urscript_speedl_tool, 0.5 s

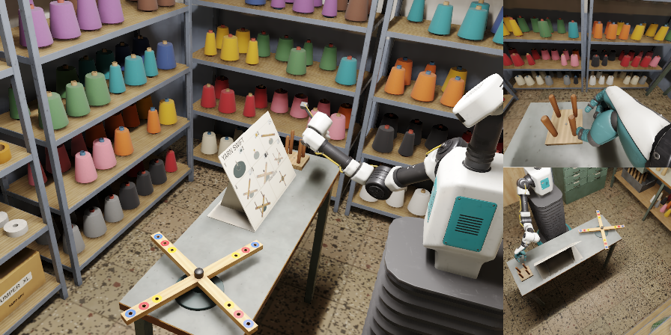R 285 901 1700, -39 84 38, 70 0 71, 21, tips 15 22 124, 15 72 126, 6 43 74, -10 40 66, -21 39 59. Base. Camera 1044, 3 52 85, 100 -6 0

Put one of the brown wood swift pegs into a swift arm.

speedl(in_tool([0.008, -0.007, 0.043, 0.00, 0.00, 0.00]), a=5)
rq_move(216)
set_thumb([0.001, 0.011, -0.002])
set_index([0.003, -0.014, -0.002])
set_middle([0.000, 0.000, -0.002])
set_ring([0.000, 0.000, 0.000])
set_little([0.000, 0.000, 0.000])
set_base([0.000, 0.000, 0.000])
